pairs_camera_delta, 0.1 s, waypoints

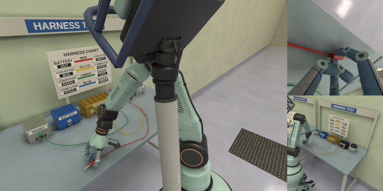R -240 314 717, -30 95 12, -56 -8 -83, 20, tips 0 28 101, 16 1 143, -9 2 141. Base. Camera 638, 2 -89 -46

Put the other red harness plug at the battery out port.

position x=-2 y=-16 z=-3 rotation rx=-0.3 ry=-0.6 rz=-0.1 grip=-15 thumb thumb_x=+0 thumb_y=+0 thumb_z=+0 index index_x=-21 index_y=-2 index_z=-11 middle middle_x=+22 middle_y=-1 middle_z=-14 | base forward=+0 left=+0 turn_left=+0.0
